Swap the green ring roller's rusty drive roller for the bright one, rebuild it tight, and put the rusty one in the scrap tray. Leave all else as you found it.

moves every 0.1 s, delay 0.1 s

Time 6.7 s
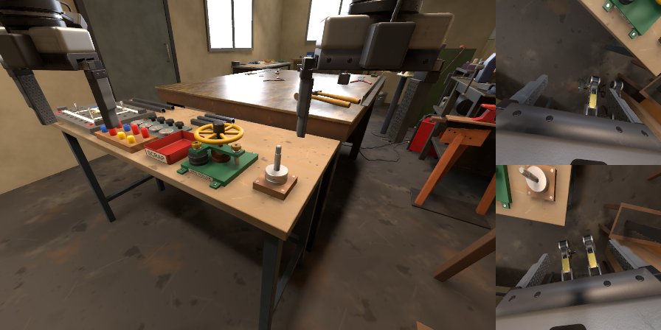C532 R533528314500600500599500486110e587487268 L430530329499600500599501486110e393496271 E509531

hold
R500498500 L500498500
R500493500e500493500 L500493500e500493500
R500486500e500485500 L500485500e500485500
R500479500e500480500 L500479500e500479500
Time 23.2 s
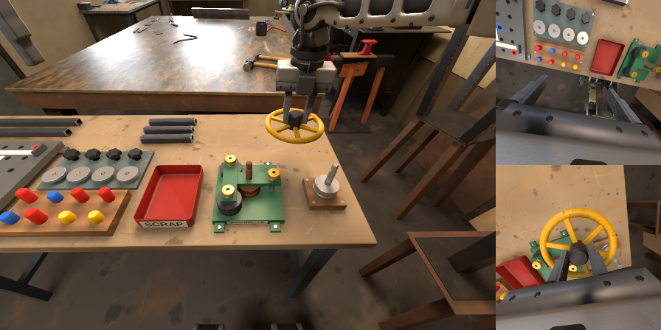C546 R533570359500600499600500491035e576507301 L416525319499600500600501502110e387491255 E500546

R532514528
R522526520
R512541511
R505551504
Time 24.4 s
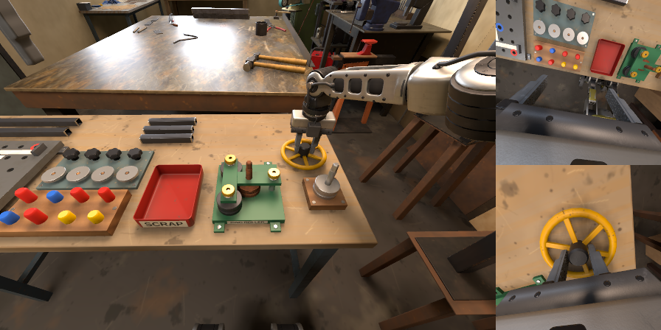C546 R544606368500600500600500491050e574529306 L416524319499600500600501502110e387491256 E500546

hold
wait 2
R500491500 L506505500500507500460
R500480500e502485499 L514511499500517500460e496509507
R500462500 L524519499500532500460
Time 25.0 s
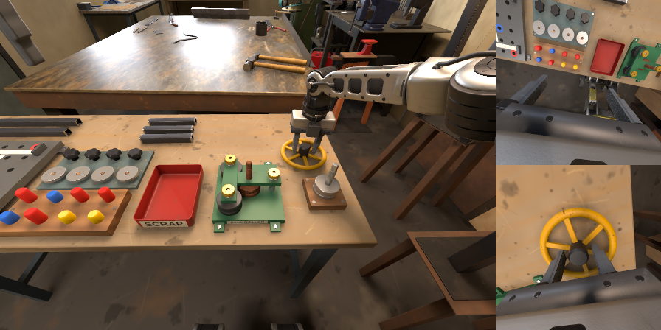C546 R543604368500600500600500491050e574527306 L418526319499600500600501494083e387492257 E500546

R500449499 L531526499500545500476
R501443499 L536529499500553500500e503507514
R504445496 L537529499501556500500e505506516
R511455488 L538529499501558500500e507505518
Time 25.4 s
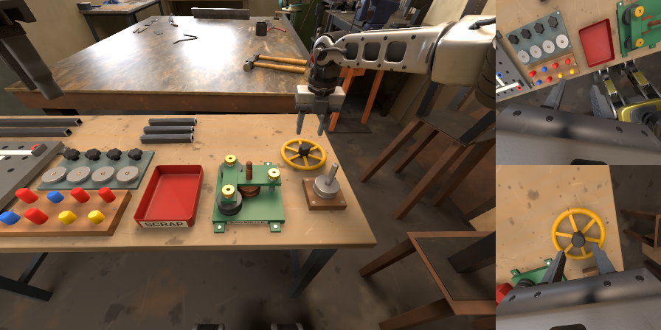C546 R544582368500600500600500491050e576515304 L431537318499600500574501432046e388496263 E500546

R519467479 L538530499500559500500e509505521
R528481468 L538530499500559500500e511506523
R536490459 L537530499500558499500e513507524
R540496453 L537530499500558499500e515509525
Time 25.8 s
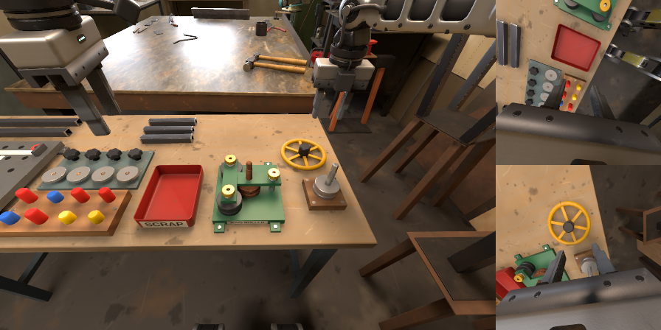C546 R553570357500600500600500491050e593506293 L448551318499600501495501400046e392499273 E500546

R541497452 L537529499500559500500e518509526
R541498452 L537529499500559500500e521510527
R539498455 L537530499500558500500e522512527
R531499464e531515465 L537530499501558500500e524514527
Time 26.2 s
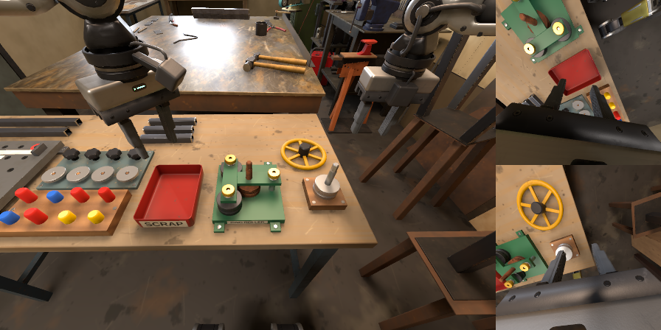C546 R571568337500600501600500491050e613507275 L464563318500600500420500440046e401503285 E500546

R522499475 L537530499501559500500e526515526
R514500485 L536530499500559500500e528517525
R508500491 L535528499500558500500e529519523
L529523499500555500500e524516517
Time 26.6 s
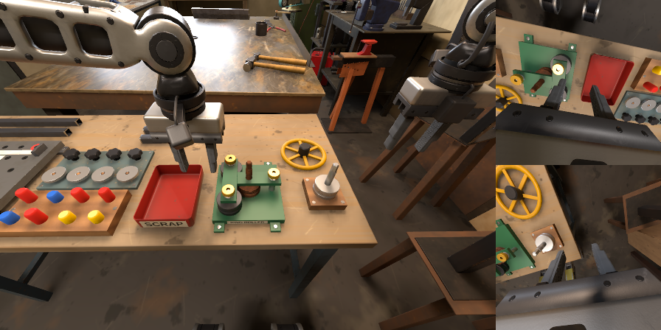C546 R580568327500600500600500491050e620511267 L480576317500600500403500524046e413510297 E500546

R501500499 L522517500500550499500e518514512
L513511500500537499500e511509507
L507506500500524500500
L503503500500512500500
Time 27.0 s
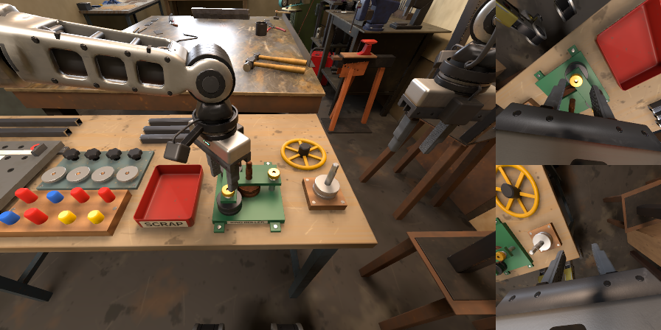C546 R580568327500600500600500491050e620511266 L488583317500600500437500577046e419514300 E500546

hold
hold
hold
L500506500500502500500
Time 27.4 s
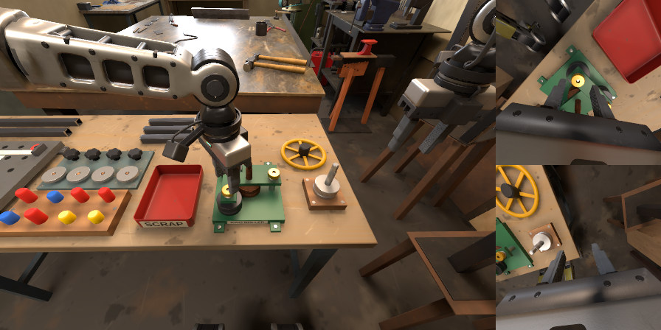C546 R580568327500600500600500491050e620511266 L489584317500600500442500582046e420515301 E500546

L500513500500505500500
L500518499500507500500
L500518500500508500500
L501514500500507500500
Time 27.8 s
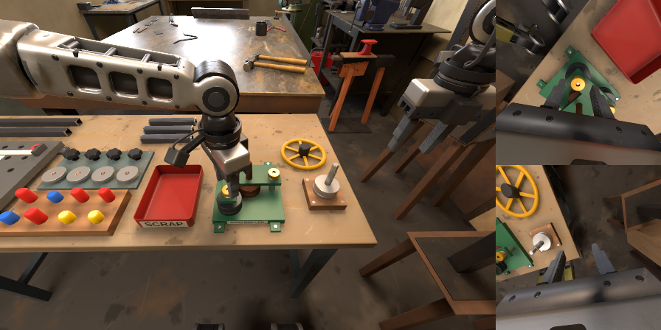C546 R580568327500600500600500491050e620511266 L489589317500600500449500586046e420519302 E500546

L500508500500506500500
L500503500500504500500
L500501500
hold
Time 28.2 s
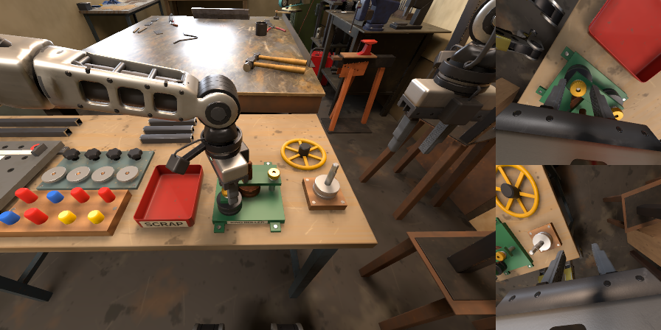C546 R580568327500600500600500491050e620511266 L489592317500600500456500590046e420520302 E500546

L500500500500500500470
hold
hold
hold
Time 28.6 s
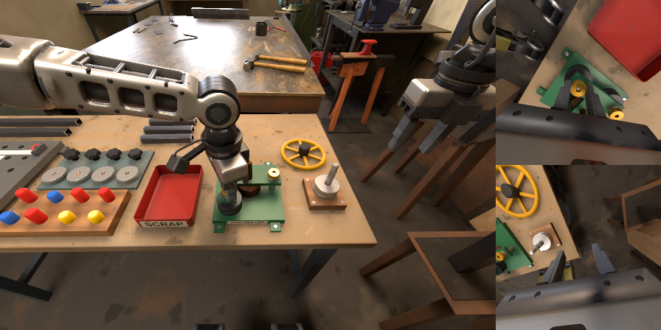C546 R580568327500600500600500491050e620511266 L489592317500600500456500590027e420520302 E500546

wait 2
L500500500500475500500e500494499
L500500500500451500500
L500500500500442500500
L500500500500441500500e503496500
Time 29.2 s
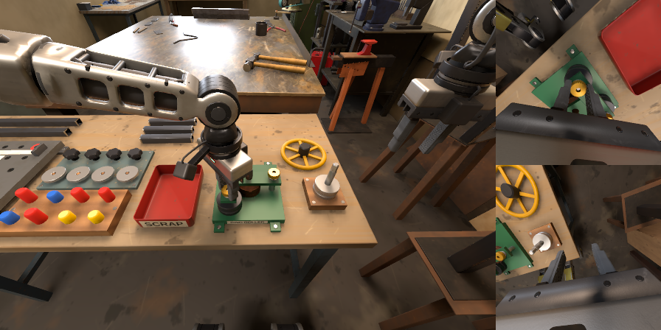C546 R580568327500600500600500491050e620511266 L489592317500600500420500561027e420519302 E500546

L500500500500441500500
L500500500500441500500e502493499
L500500500500441500500
L500500500500441500500e503492499
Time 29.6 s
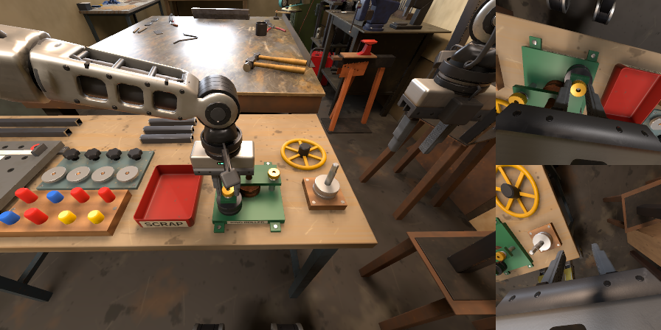C546 R580568327500600500600500491050e620511266 L489592317500600500403500478027e421516301 E500546

L500500500500441500500
L500500500500441500500
L500500500500441500500e502493499
L500500500499441500500
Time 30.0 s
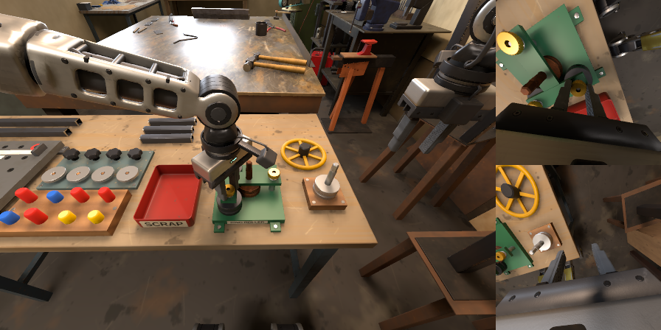C546 R580568327500600500600500491050e620511266 L489592317500600500455500411027e422513301 E500546

L500500500499441500500e503492499
L500500500499441500500
L500500500499441500500
L500500500499441500500e504491498
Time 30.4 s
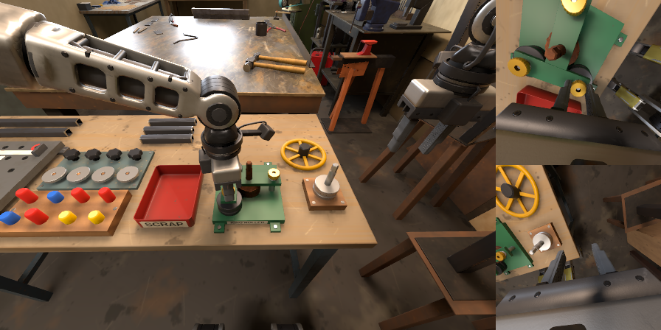C546 R580568327500600500600500491050e620511267 L489593317500600500540500408027e424511301 E500546

L500500500500441500500
L500500500500441500500
L500500500500441500500e505491498
L500500500500441500500
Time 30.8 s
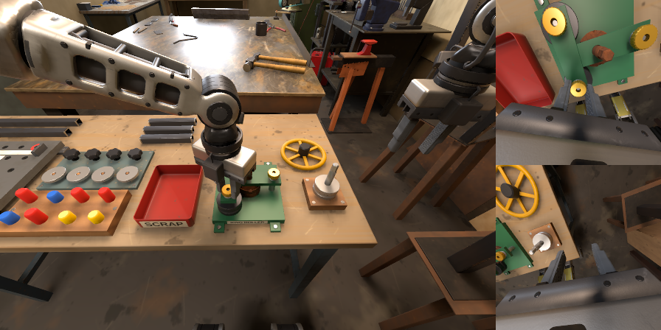C546 R580568327500600500600500491050e620511266 L489592317500600500596500472027e426506300 E500546

L500500500500441500500e506489497
L500500500500441500500
L500500500500441500500e508486496
L500500500500441500500
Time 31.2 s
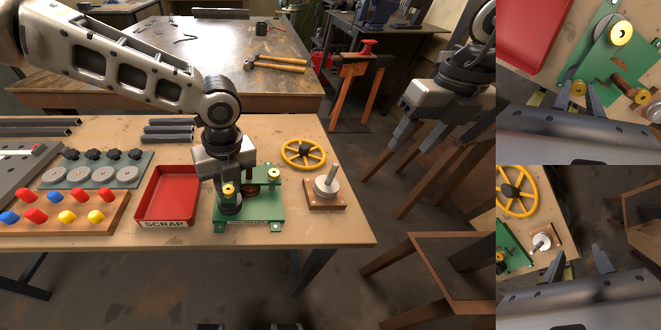C546 R580568327500600500600500491050e620511266 L489592317500600500583500556027e429501299 E500546

L500500500500441500500e510486495
L500500500500449500511
L500500500500490500500
L500500500500534500500
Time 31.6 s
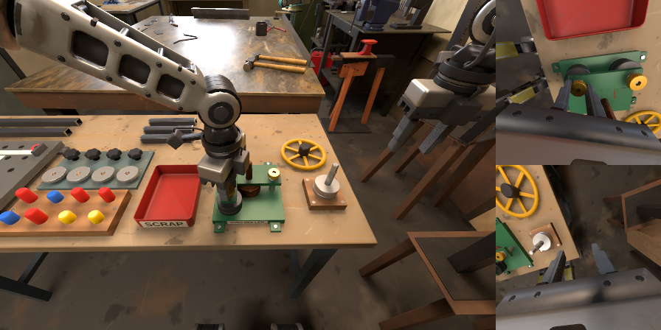C546 R580568327500600500600500491050e620511266 L489592317500600500523500597038e431498297 E500546

L500500500500555500500e491511504
L500500500500558500500
L500500500500559500500
L500500500500559500500e493511503
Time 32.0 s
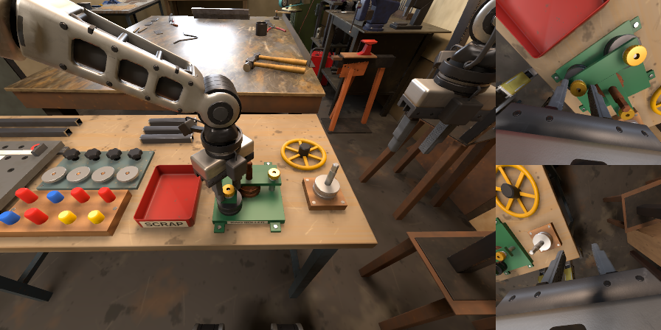C546 R580568327500600500600500491050e620511266 L489592317500600500585500553038e427503299 E500546

L500500500500559500500
L500500500500559500500e495509502
L500500500500559500500
L500500500500559500500
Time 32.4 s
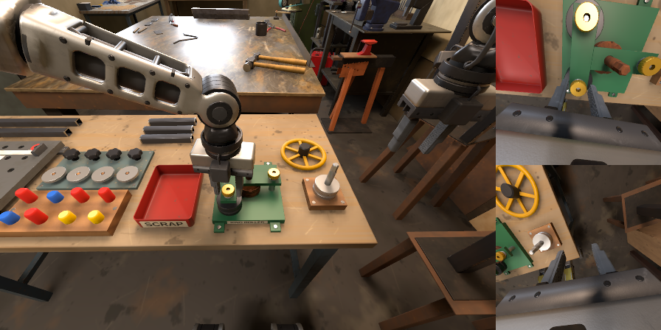C546 R580568327500600500600500491050e620511266 L489592317500600500595500468038e425507300 E500546

L500500500500559500500e496508502
L500500500500558500500
L500500500500558500500e497506501
L499501500500559500500
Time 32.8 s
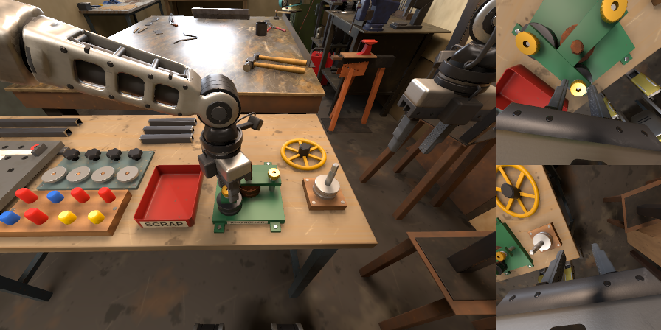C546 R580568327500600500600500491050e620511266 L489592317500600500537500407038e423511301 E500546

L500500500500559500500
L500500500500559500500e498506501
L500500500500559500500
L500500500500559500500e498505501
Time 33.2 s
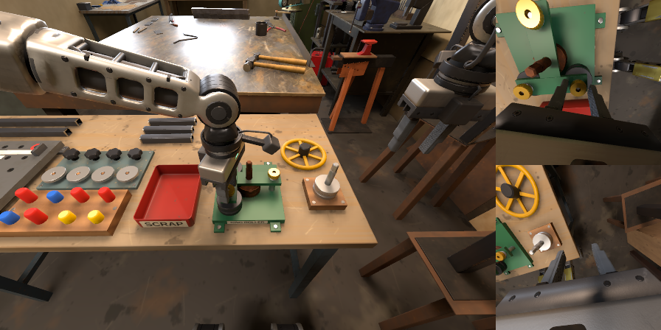C546 R580568327500600500600500491050e620511266 L489592317500600500452500412038e422514301 E500546

L500500500500559500500
L500500501500559500500e499505501
L500500500500559500500
L500500500500559500500
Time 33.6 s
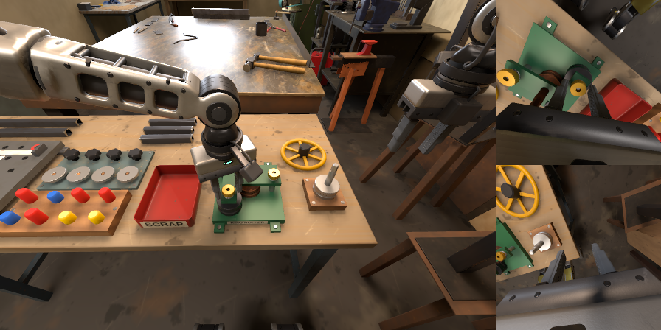C546 R580568327500600500600500491050e620511266 L489592317500600500402499481038e421517302 E500546

L500500500500559499500e498504500
L500500500500559499500
L500500500500559500500
L500500500500555500500e499502500
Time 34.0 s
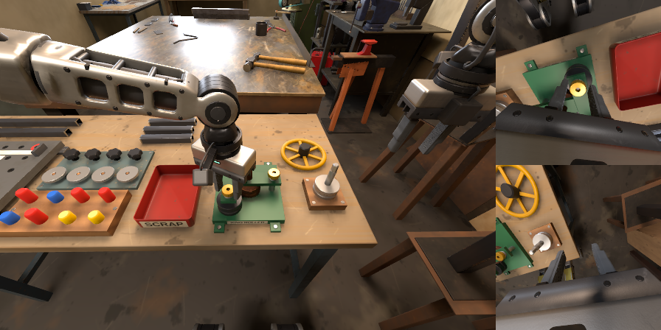C546 R580568327500600500600500491050e620511266 L489592317500600500423500564038e420520302 E500546

L500500500500534500500
L500500499500512500500
L500500500500502500500
hold
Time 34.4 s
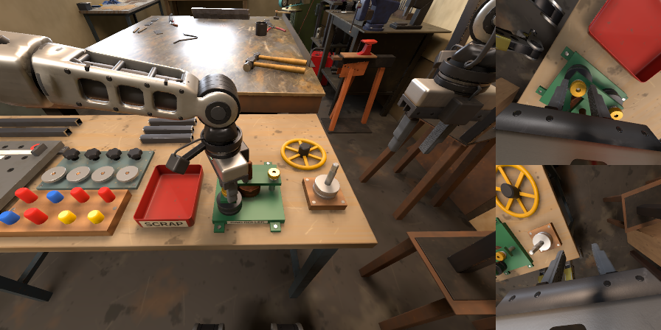C546 R580568327500600500600500491050e620511266 L489592317500600500455500589038e420519302 E500546

hold
L500500500500475500478
L500500500500450500500
L500500500500440500500e502496500
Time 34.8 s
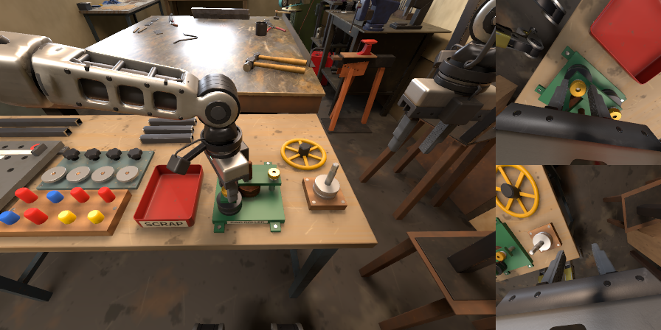C546 R580568327500600500600500491050e620511266 L489592317500600500435500576028e420519302 E500546

L500500500500440500500
L500500500500440500500e502493499
L500500500500439500500
L500500500500439500500e503493499
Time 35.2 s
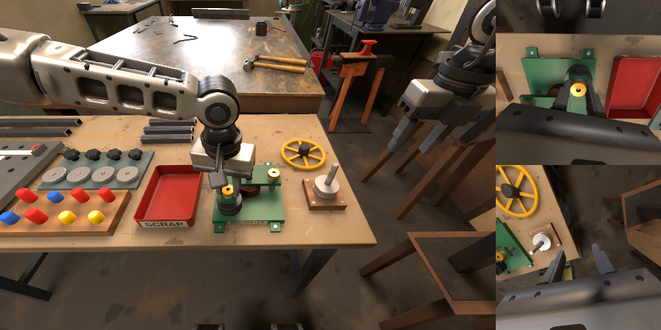C546 R580568327500600500600500491050e620511266 L489592317500600500400500497028e421517301 E500546

L500500500500440500500
L500500500500440500500
L500500500500440500500e502492499
L500500500499439500500
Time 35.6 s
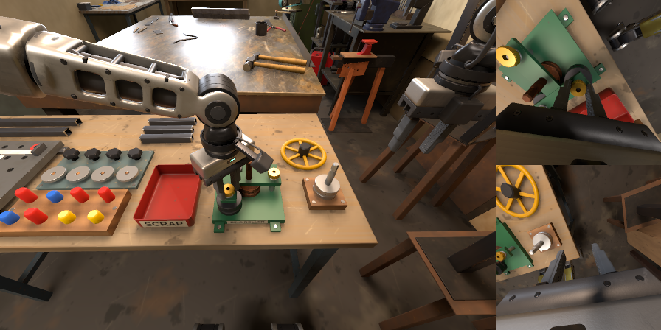C546 R580567327500600500600500491050e620511266 L489592317500600500440500420028e422514301 E500546

L500500500499439500500e503492499
L500500500499440500500
L500500500499440500500
L500500500499439500500e504491498
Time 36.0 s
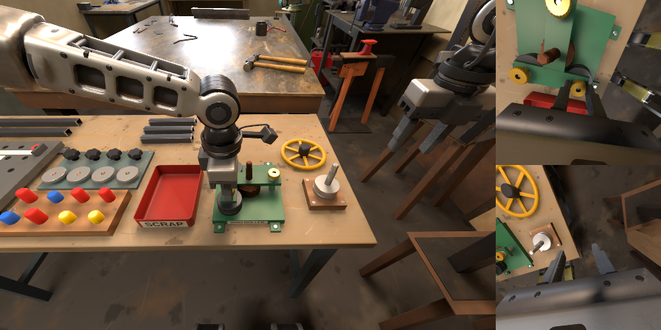C546 R580568327500600500600500491050e620511267 L489592317500600500525500403028e423511301 E500546

L500500500499439500500
L500500500499440500500
L500500500500440500500e505490498
L500500500500440500500
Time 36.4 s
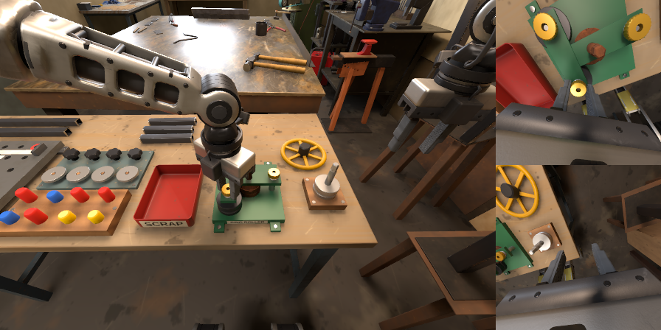C546 R580568327500600500600500491050e620511266 L489592317500600500591500460028e425507300 E500546

L500500500500439500500e506488497
L500500500500439500500
L500500500500440500500e506487496
L500500500500440500500
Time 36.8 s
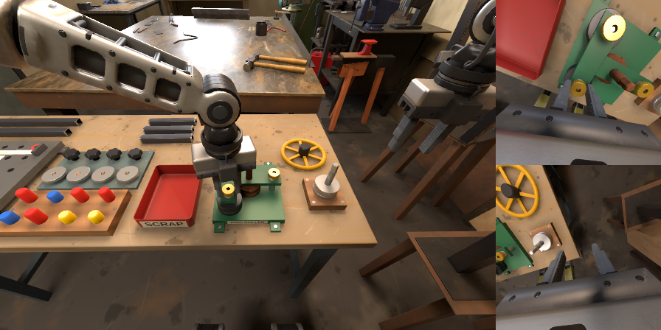C546 R580568327500600500600500491050e620511267 L489592317500600500588500547028e428502299 E500546

L500500500500448500510
L500500500500489500500e502497499
L500500500500534500500
L500500500500556500500
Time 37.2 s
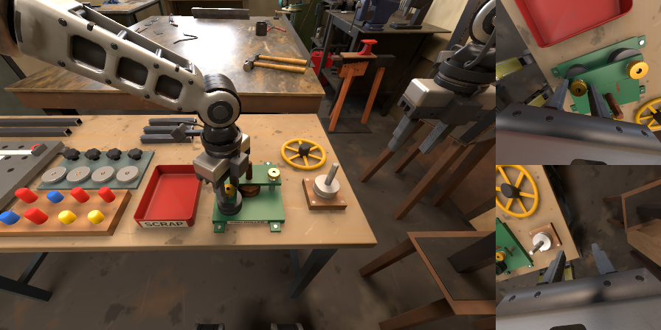C546 R580568327500600500600500491050e620511266 L489592317500600500563500577038e429501298 E500546

L500500500500560500500e492511503
L500500500500561500500
L500500500500561500500e494511503
L500500500500560500500
